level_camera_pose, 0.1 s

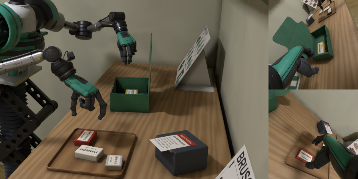R -143 435 1037, 0 100 -1, 98 0 -20, 75, tips 15 2 124, 24 92 125, 7 92 125, -10 40 66, -21 40 59. L -34 388 1591, 10 100 0, -38 4 92, 35, tips 15 -22 124, 24 -72 125, 6 -72 125, -10 -40 67, -21 -39 60. Base. Camera 533, 1 32 95, 100 -2 0
R464609509500600499598500480075t500500500i500500500m500500500r500500500l500500500 L491597648510600500462504592035t500500500i500500500m500500500r500500500l500500500 B500500500

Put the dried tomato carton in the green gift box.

R463613507499600498598501479075 L492597648510600500462504592035r500500501
